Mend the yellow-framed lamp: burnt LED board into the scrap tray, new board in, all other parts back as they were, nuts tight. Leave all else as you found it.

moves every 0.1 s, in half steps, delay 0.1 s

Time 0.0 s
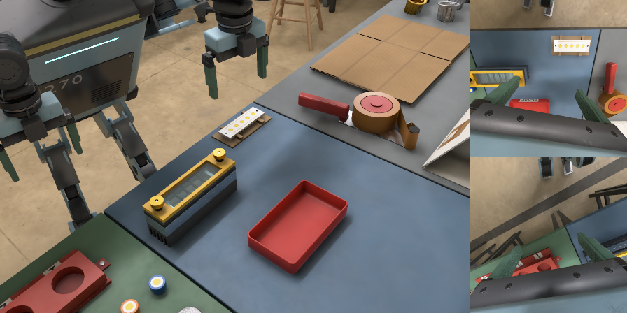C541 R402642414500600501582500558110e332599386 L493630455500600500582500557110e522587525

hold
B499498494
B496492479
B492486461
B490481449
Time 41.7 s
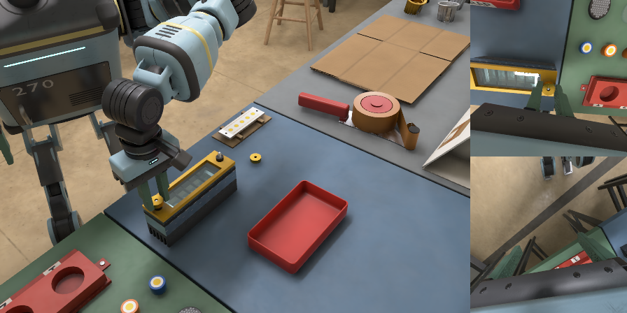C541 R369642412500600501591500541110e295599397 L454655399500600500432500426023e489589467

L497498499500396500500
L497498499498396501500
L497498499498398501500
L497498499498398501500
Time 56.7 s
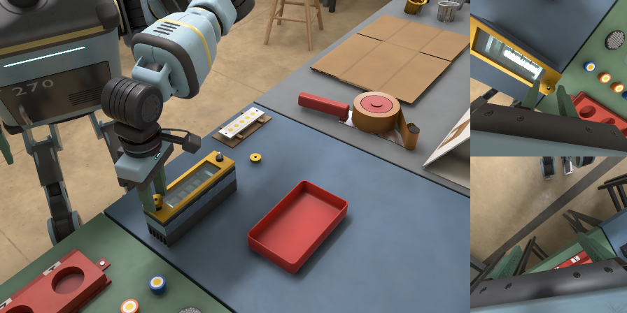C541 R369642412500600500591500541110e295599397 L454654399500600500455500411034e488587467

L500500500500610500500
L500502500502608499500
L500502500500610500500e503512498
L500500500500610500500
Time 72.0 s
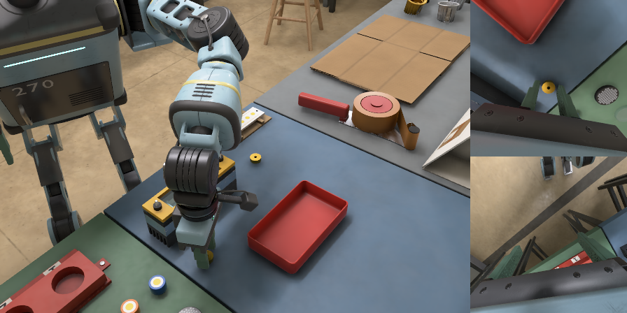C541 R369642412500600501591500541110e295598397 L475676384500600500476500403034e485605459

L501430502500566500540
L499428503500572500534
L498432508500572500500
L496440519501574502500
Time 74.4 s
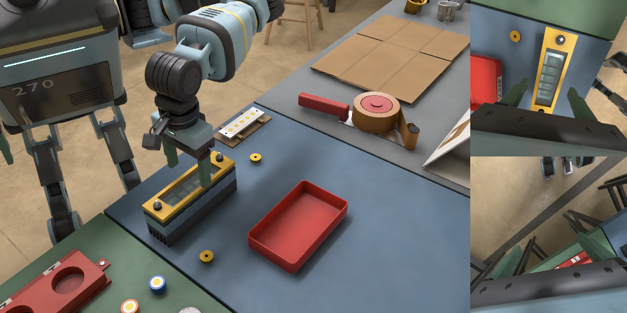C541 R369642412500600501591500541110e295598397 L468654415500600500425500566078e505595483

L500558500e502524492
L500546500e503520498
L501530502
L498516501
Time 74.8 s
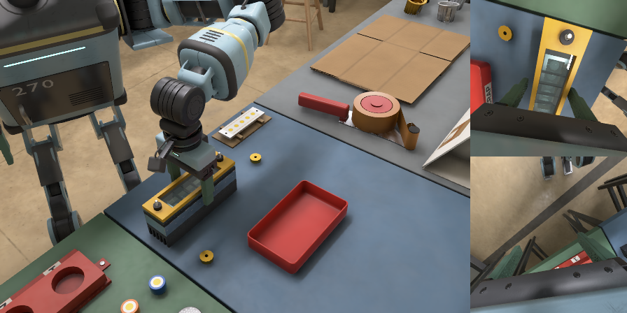C541 R369643412500600501591500541110e295598397 L468666415499600501425499566078e505599482

L499504498
hold
hold
L501500502500500500472
hold
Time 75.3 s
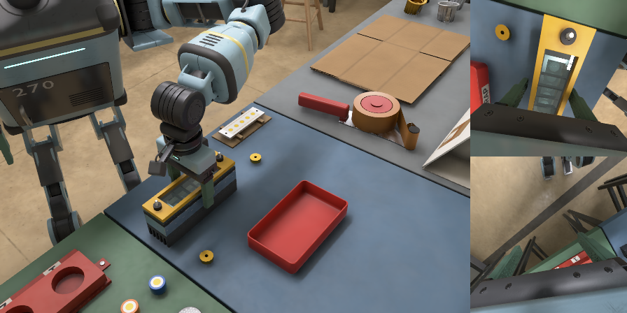C541 R369642412500600501591500541110e295598397 L468667415499600501425499566078e505600481

L500500500
hold
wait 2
L500498500500500500490
L500490500
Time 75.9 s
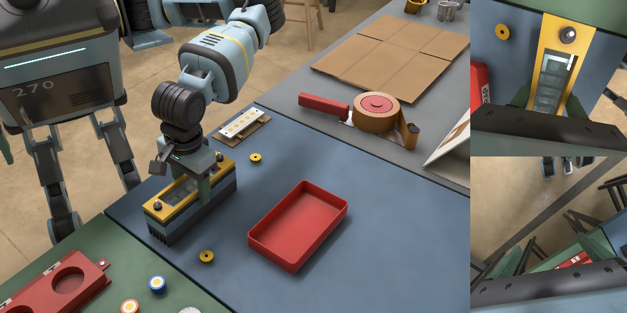C541 R369642412500600501591500541110e295598397 L468667415499600501425499566058e505600481

L500480500
L499466498
L500458500
L500456500
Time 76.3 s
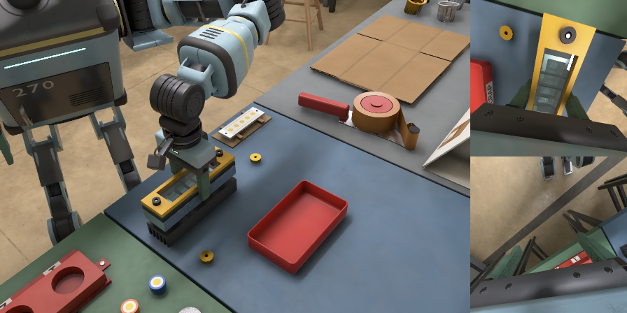C541 R369642412500600501591500541110e295598397 L468662415499600501425499566058e505599482

L500456500
L500456500
L498456501
L500456500
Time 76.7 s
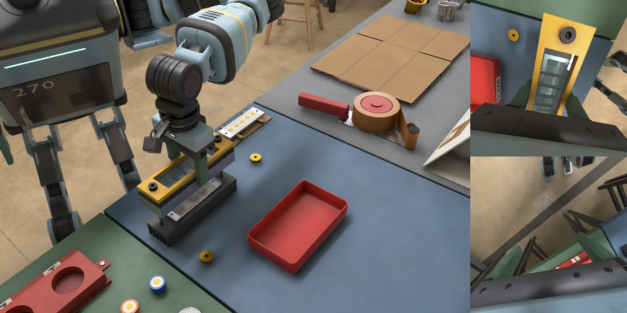C541 R369642412500600501591500541110e295598397 L468654415499600501425499566058e505595483

L497458502
L487468516
L477480530e504482517
L470494537e507488517
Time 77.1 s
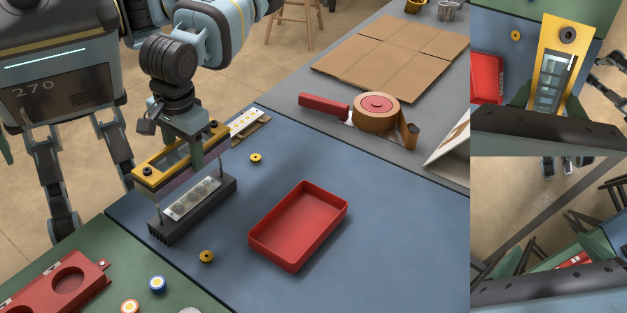C541 R369642411500600501591500541110e295598397 L466646417500600501425499566058e504592484

L464506544e508496516
L463514545e508498516
L466516542
L468524539
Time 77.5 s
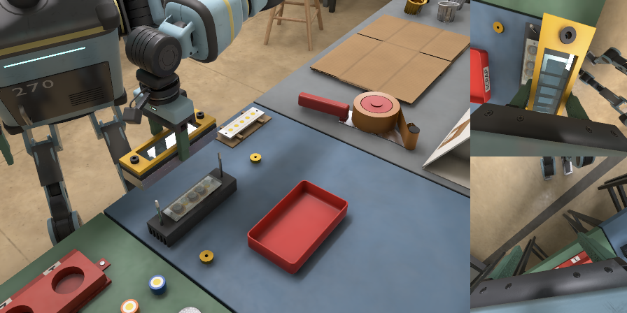C541 R369642412500600501591500541110e295598397 L459648427500600501425499566058e506590487

L472534534
L479544526
L486548519
L492554510
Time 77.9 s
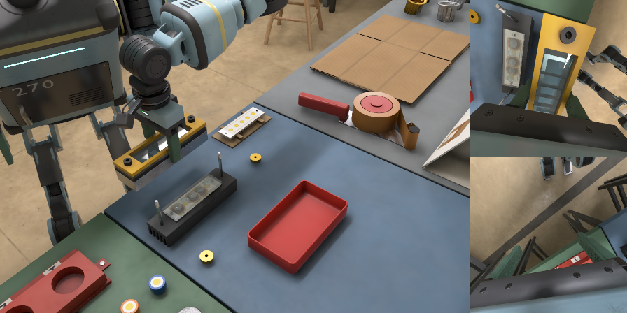C541 R369642412500600501591500541110e295598397 L453655433500600501425499566058e507592488

L495556503e500520490
L498556501e502522492
L500552500e503522493
L500542500e500516493
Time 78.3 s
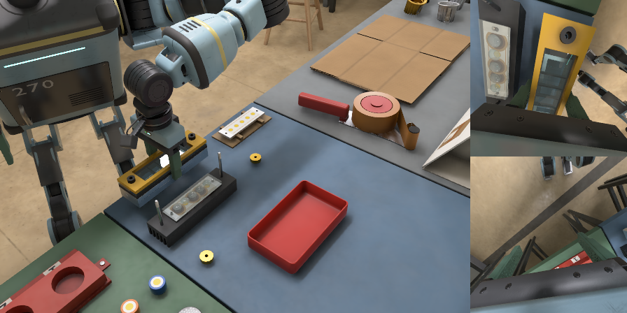C541 R369642412500600501591500541110e295598397 L452669435499600501425499566058e508598486

L500530500
L500520500
L498512501
L500504500
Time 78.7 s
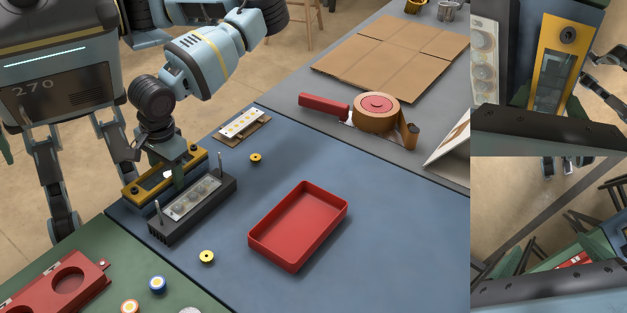C541 R369642412500600501591500541110e295598397 L452675434499600501425499566058e508601485

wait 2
L500500500
L500500500500500500520
L500498500
hold
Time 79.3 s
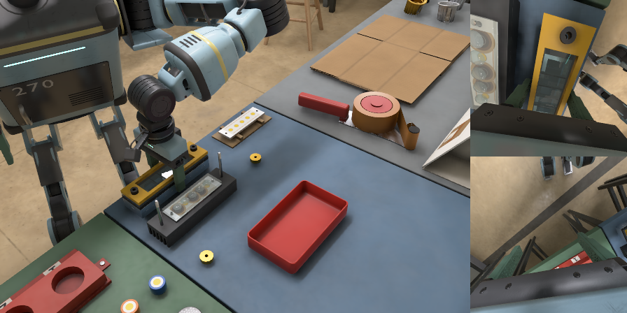C541 R369642412500600501591500541110e295598397 L452676434499600501425499566075e508601485

hold
hold
L500490500
L500478500
L500458500
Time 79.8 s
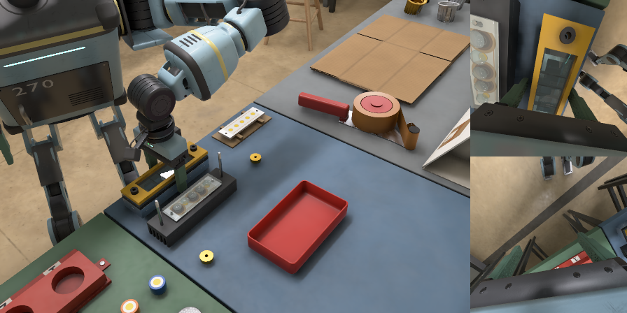C541 R369642412500600501591500541110e295598397 L452675434499600501425499566078e508601485

L502444499
L513442487
L525452469
L540472449e494488495
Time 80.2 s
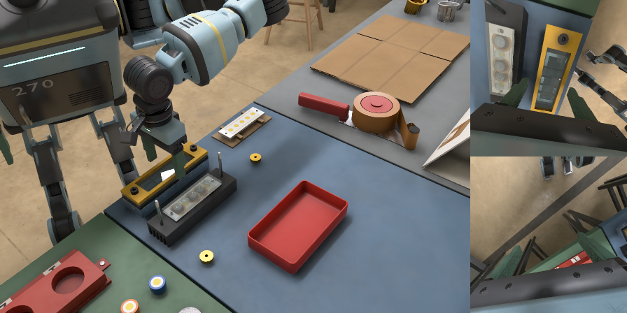C541 R369642412500600501591500541110e295598397 L453664433499600501425499566078e508597487

L551494436500500500474
L552504438
L543504446
L530502463
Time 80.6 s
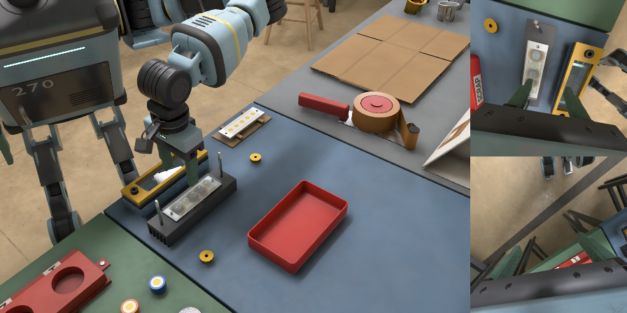C541 R369642412500600501591500541110e295598397 L462660422499600501425499566062e506597484

L517502479
L508502490
hold
hold
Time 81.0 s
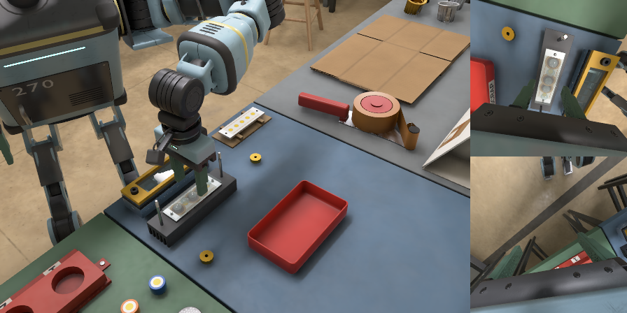C541 R369642412500600501591500541110e295598397 L468661415499600501425499566052e505598482

hold
L500510500
L500522500
L500532500500502500500
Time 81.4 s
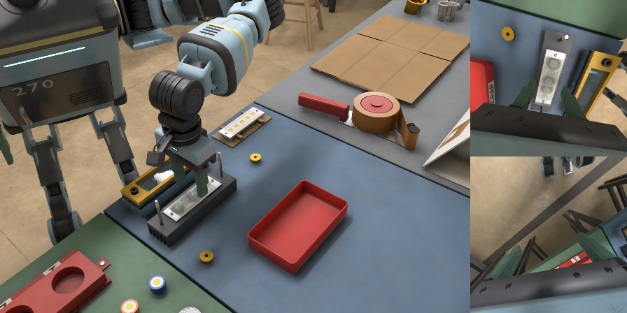C541 R369642412500600501591500541110e295598397 L468662415499600501425499566052e505598482

L499532498
L498526501
L500518500
L500512500
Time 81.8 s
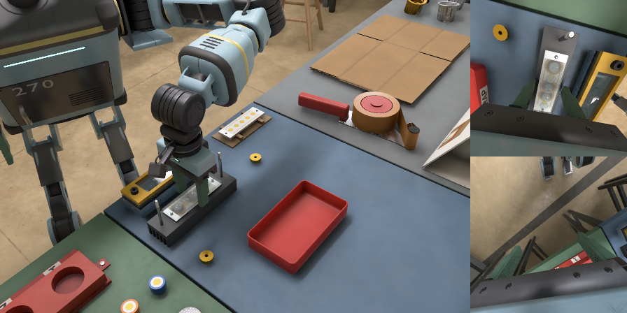C541 R369642412500600501591500541110e295598397 L468669415499600501425499567052e505601481

Le498492501
hold
hold
hold
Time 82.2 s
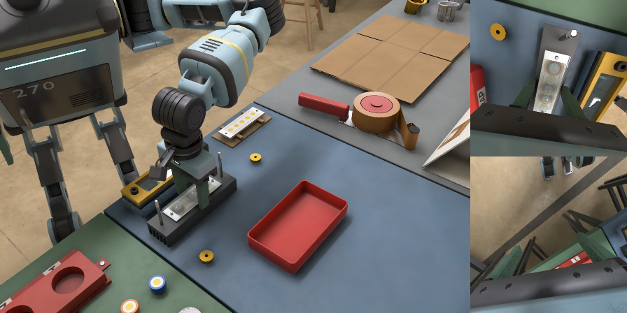C541 R369642412500600501591500541110e295599397 L468670415499600501425499567052e505601481

L502500499500500500484
hold
hold
hold
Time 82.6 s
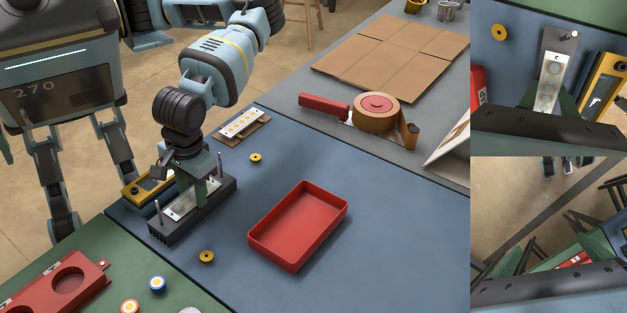C541 R369642412500600501591500541110e295599397 L468670415499600501425499567039e505601481

hold
L498500501500500500495
hold
L500492500
L500484500
L500476500
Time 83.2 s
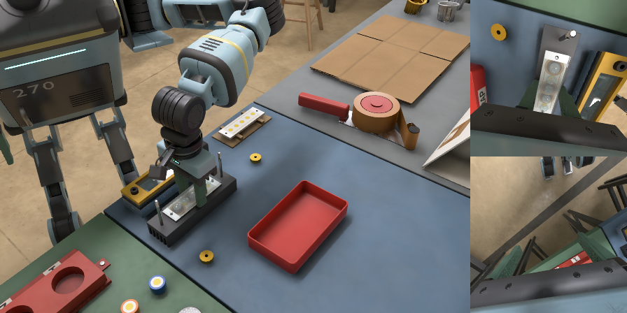C541 R369642412500600501591500541110e295599397 L468670415499600501425499567039e505601481

L503472498
L515470487
L531474474
L552488460500498500500
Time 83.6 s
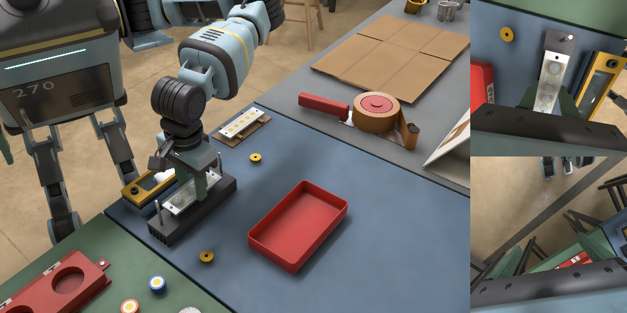C541 R369642412500600501591500541110e295599397 L469664414499600501425499567039e505599482

L573504451
L587512460
L591510474
L596510485
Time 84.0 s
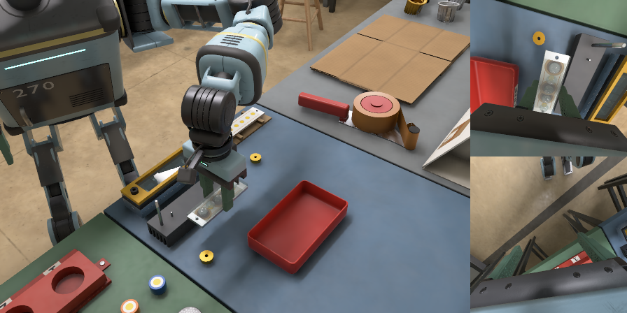C541 R369642411500600501591500541110e295599397 L484663404499600501425498566039e504601479

L597510490e504510502
L595510491e498510497
L593512490499498498500e494512487
L580528494
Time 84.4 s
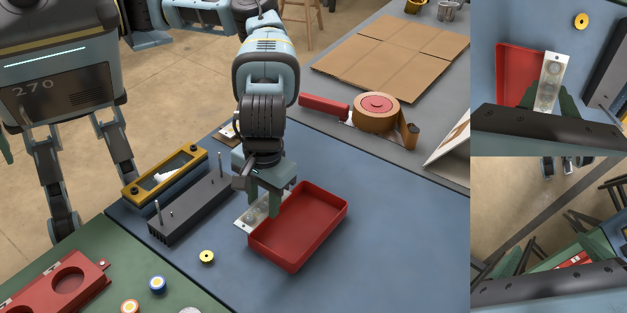C541 R369642412500600500591500541110e295598397 L505665401499600500425499566039e504604478

L564538495
L534542496
L511538498
L499528498
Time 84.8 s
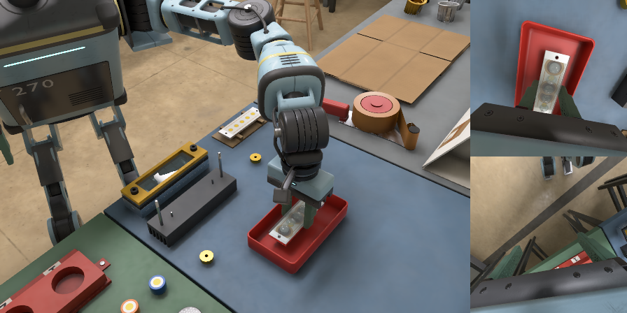C541 R369642412500600501591500541110e295598397 L519673400499600500424499565039e502610475

L497520499
L500508500
L500504500
hold
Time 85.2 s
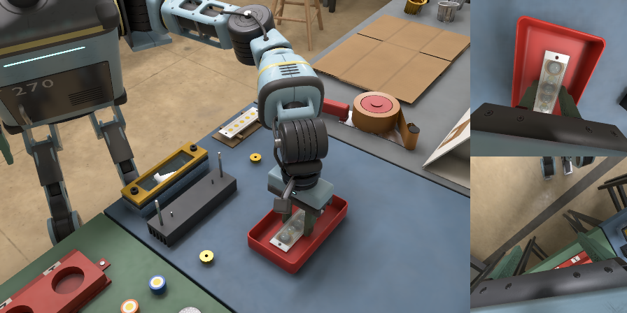C541 R369642412500600501591500541110e295598397 L519677400500600500424499565039e502612475

hold
L500500500
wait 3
L500500500500500500510
L500500500500500500507
hold
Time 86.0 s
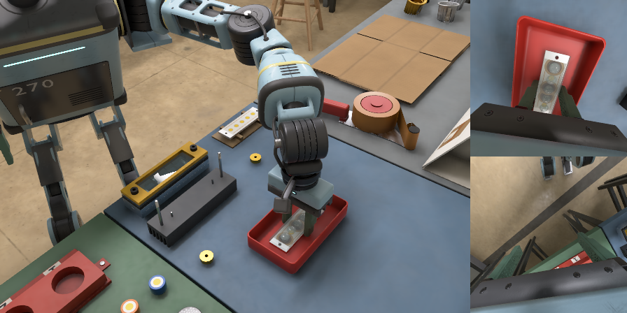C541 R369642412500600501591500541110e295598397 L519677400500600500424499565040e502612475

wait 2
L500498500
L500494500
L500492500
L500492500
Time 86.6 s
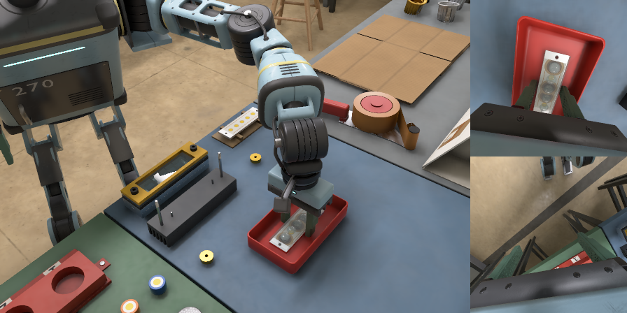C541 R369642412500600501591500541110e295598397 L519677400500600500424499565046e502612475

hold
L500498500
L500500500500500500490
hold
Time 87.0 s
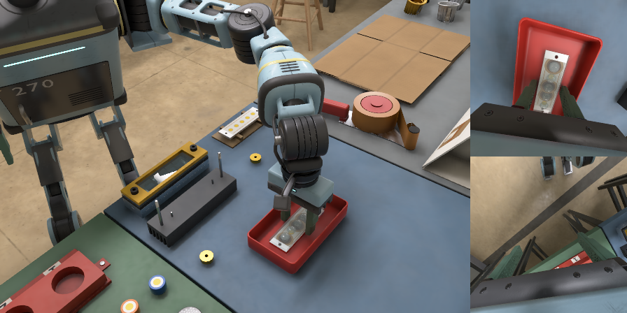C541 R369642412500600501591500541110e295598397 L519676400500600500424499565046e502611475

hold
L500500500500500500495
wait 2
L500498500
L500488500
L500476500
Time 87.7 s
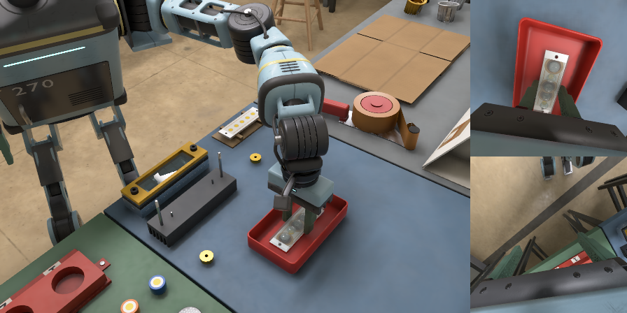C541 R369642412500600501591500541110e295598397 L519676400500600500424499565039e502611475

L495460513
L488448532
L482460558
L474486583
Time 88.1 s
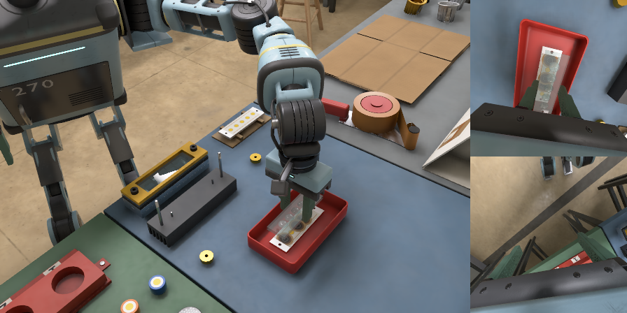C541 R369642411500600501591500541110e295598397 L518669402500600500424500565039e505606480

L470500595501502502500
L466502600
L465500601e528492592
L466500600
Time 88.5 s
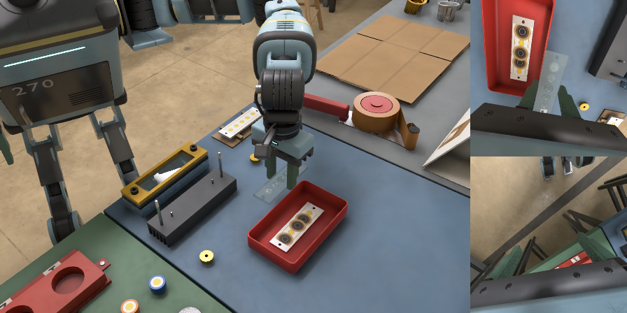C541 R369642412500600501591500541110e295598397 L512666423500600500425500566039e515604500

L465500598
L466502600
L466502600503502501500
L466502600
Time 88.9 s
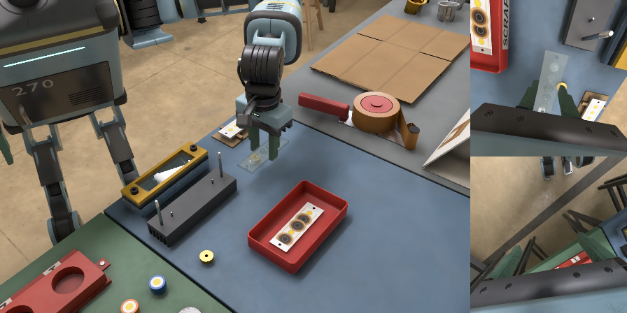C541 R369642412500600501591500541110e295598397 L504665445500600500425500566039e519605521

L466500600
L466500600
L467502595501502502500
L472504587
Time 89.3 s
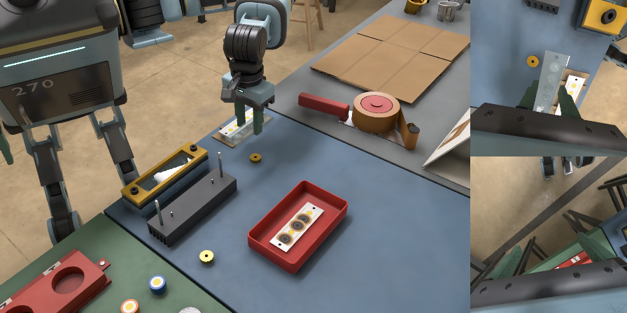C541 R369642412500600501591500541110e295598397 L498665465500600500425500567039e518611542

L481512561
L490520531
L497516509
L499506503
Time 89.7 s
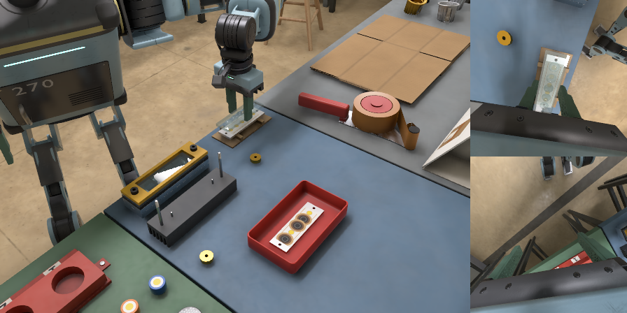C541 R369642412500600501591500541110e295598397 L492668481500600500426499567039e515616555

hold
L500500500
hold
L502504503
L504510507
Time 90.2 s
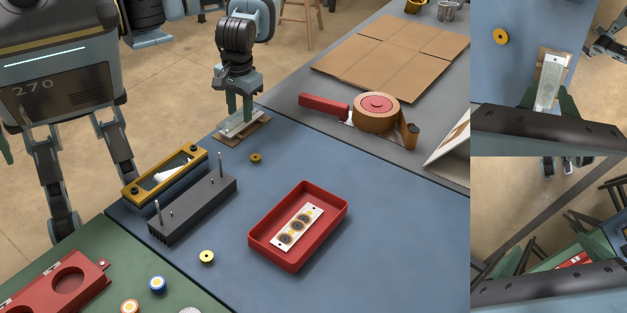C541 R369642412500600501591500541110e295598397 L492669481499600501426499567039e515616555

L506514508
L503516505
L499516503
L500512500
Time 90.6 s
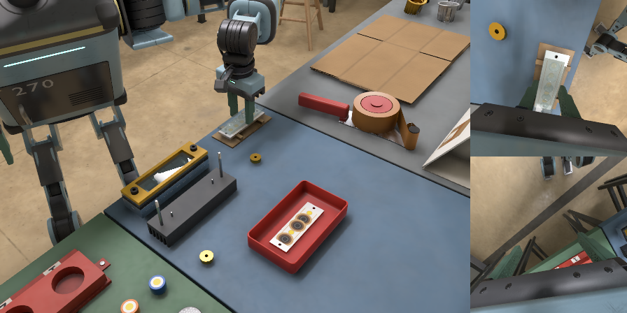C541 R369642412500600501591500541110e295598397 L493671482499600501426499567039e514617557

L500508500
hold
hold
L500500500500500500500
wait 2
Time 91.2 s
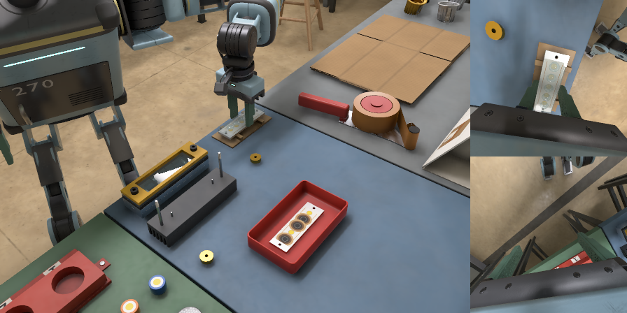C541 R369642412500600501591500541110e295598397 L493673483500600500426500567039e514617557

hold
L500500500500500500510
L500500500500500500507
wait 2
L500502500
L500506500
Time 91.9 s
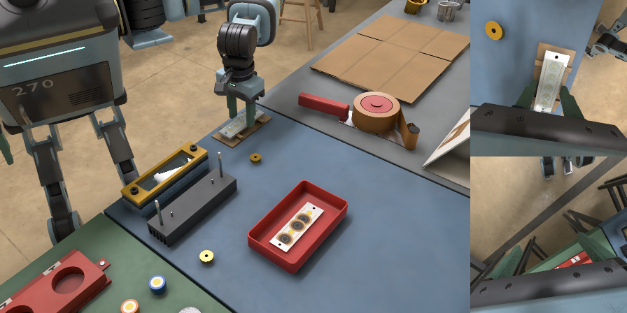C541 R369642412500600501591500541110e295598397 L493673483500600500426500567046e514617557

L500510500
L500508500
L500504500
hold
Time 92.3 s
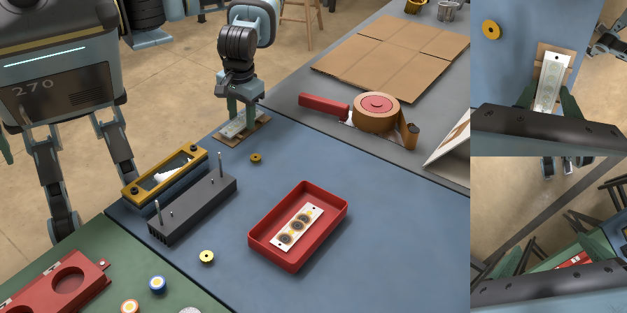C541 R369642412500600501591500541110e295598397 L493675483500600500426499567046e514617557

hold
L500500500503500501490
hold
L500500500500500500500
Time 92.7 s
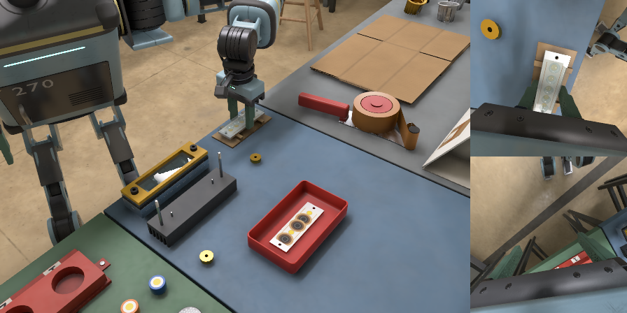C541 R369642412500600501591500541110e295598397 L493675483499600502426499567039e514617556

hold
L500500500500500500495
hold
L500498500
L500488500
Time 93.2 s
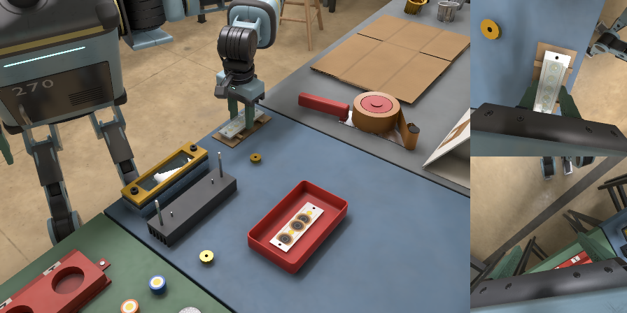C541 R369642412500600501591500541110e295598397 L493675483499600501426499567039e514617556

L500472500
L499446498
L497426492
L488426467
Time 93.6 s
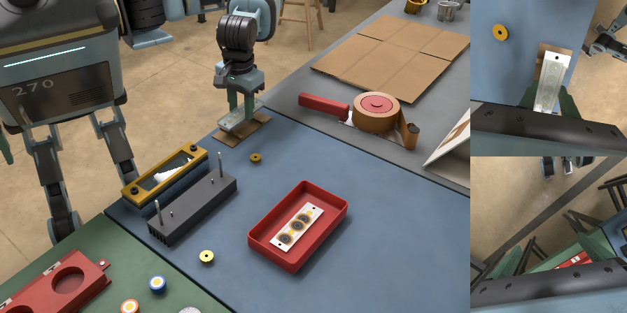C541 R369642412500600501591500541110e295598397 L493666482500600501426499567039e514616556

L477438438
L470458416
L466474407e516454395
L465482405
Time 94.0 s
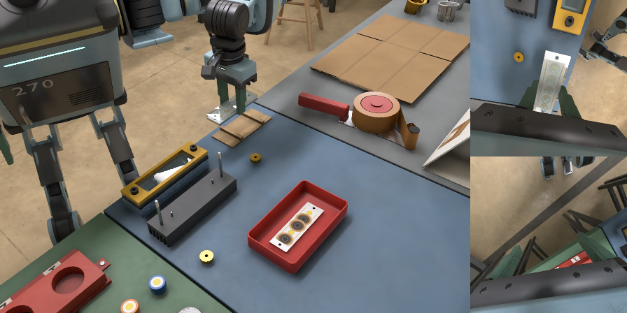C541 R369642412500600501591500541110e295598397 L489655471500600502426499567039e518610540

L465480405497498499500
L465482405
L464482404
L464482404
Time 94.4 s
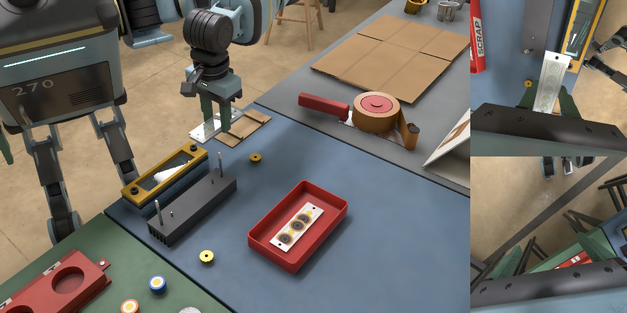C541 R369642412500600501591500541110e295598397 L480650447500600501425499567039e518601517

L465480405
L465480405e464476411
L466488407e459480414
L471514418e463496428
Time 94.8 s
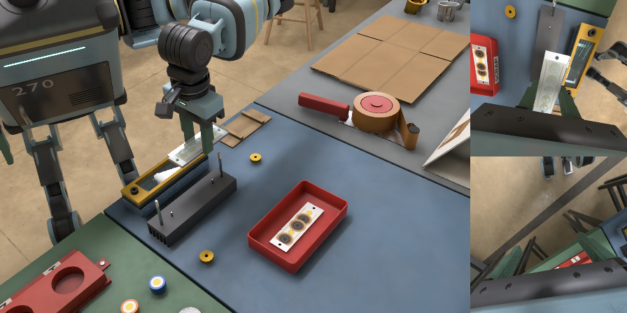C541 R369642412500600501591500541110e295598397 L472647428499600501425499567039e511596495

L477546434
L487570463
L498578489
L503562501
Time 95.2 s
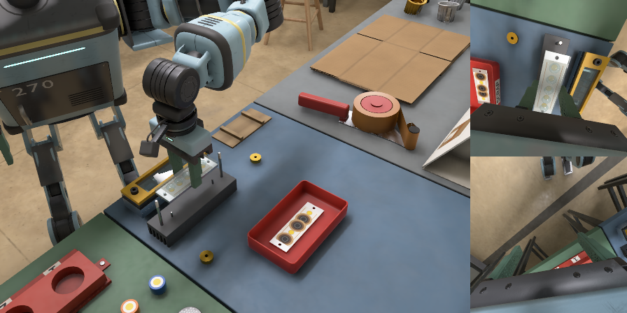C541 R369642411500600501591500541110e295598397 L467658414500600501425499567039e505599481

L502538503
L501516502
hold
hold
